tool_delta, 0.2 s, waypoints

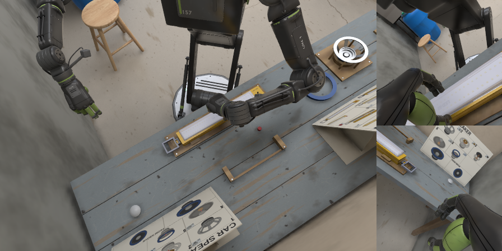R -425 795 404, 1 100 0, 50 0 -87, 42, tips 15 18 124, 23 75 125, 6 75 125, -10 41 66, -21 39 60. L 54 889 412, -2 100 0, 50 1 -86, 42, tips 15 -13 124, 23 -70 125, 6 -70 125, -10 -43 56, -22 -42 51. Base. Camera 951, -8 93 37, 100 8 0

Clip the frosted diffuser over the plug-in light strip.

R500500500499499500500t500500500i500500500r500500500l500500500 L500500502500500500486t502482498i499508498m500508498r500500500l501501501 B500500500
